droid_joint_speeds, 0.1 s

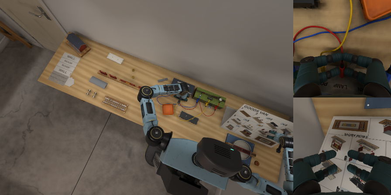R joints 80 104 -89 111 64 -64 -75, 411 -574 178, 34 -34 -88, 6 94 -34, 21, tips 19 -19 109, 19 19 109, -19 19 109, -19 -18 109. L joints 71 39 -97 92 79 -66 -35, 468 128 16, -1 -14 -99, 0 99 -14, 0, tips 19 6 108, 19 -6 108, -19 -11 108, -19 11 107. Torso joints 788. Base. Camera 46 277 1294, 23 9 -97, 39 -92 1

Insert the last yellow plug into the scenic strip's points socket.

[0.00, 0.00, 0.00, 0.00, 0.00, 0.00, 0.00, 0.81, 0.000, 0.000, 0.000, 0.000, 0.000, 0.000, 0.000, 0.000, 0.000, 0.000, 0.000, 0.000, 0.00, 0.00, 0.01, -0.02, 0.01, 0.00, -0.02, 1.00, 0.000, 0.000, 0.000, 0.000, 0.000, 0.000, 0.000, 0.000, 0.000, 0.000, 0.000, 0.000, 0.000, 0.000, 0.000, 0.00]
